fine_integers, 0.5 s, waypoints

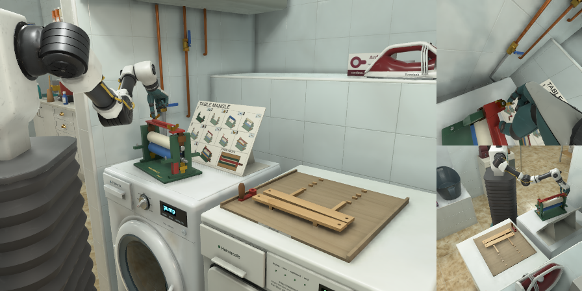R 669 -334 1079, 1 0 -100, 94 -35 1, 26, tips 15 19 124, 16 78 126, 7 43 74, -10 40 66, -22 39 60. Base. Camera -779 -429 1306, 96 -12 -26, -13 -99 -2
66881,-33392,107931,25759,17871,76,2595,1526,1941,12448,1608,7760,12570,667,4311,7365,-1009,4017,6574,-2154,3886,5950,0,0,0

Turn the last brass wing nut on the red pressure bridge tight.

64730,-31074,107888,25778,17855,37,2427,1530,1928,12447,1412,7344,12554,627,4340,7304,-1014,4014,6565,-2130,3884,5961,-3,-11,-3
